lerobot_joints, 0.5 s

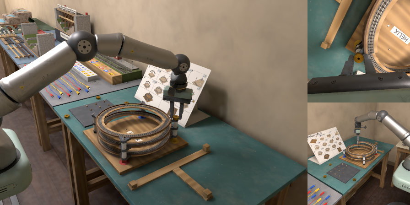R joints 6 54 -14 57 12 70 123, 701 -153 142, 0 0 -100, -61 79 0, 25. Torso joints 512. Base. Camera 37 -886 691, 53 72 -45, 81 -59 3
{"j1.pos": 6.4, "j2.pos": 54.4, "j3.pos": -14.2, "j4.pos": 57.0, "j5.pos": 12.4, "j6.pos": 70.0, "j7.pos": 123.3, "grip.pos": 23, "t1.pos": 512.4, "forward.pos": 0.0, "left.pos": 0.0, "turn_left.pos": 0.0}

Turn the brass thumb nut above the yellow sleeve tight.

{"j1.pos": 6.1, "j2.pos": 54.4, "j3.pos": -15.1, "j4.pos": 57.0, "j5.pos": 13.2, "j6.pos": 70.0, "j7.pos": 127.2, "grip.pos": 38, "t1.pos": 512.4, "forward.pos": 0.0, "left.pos": -0.1, "turn_left.pos": 0.0}
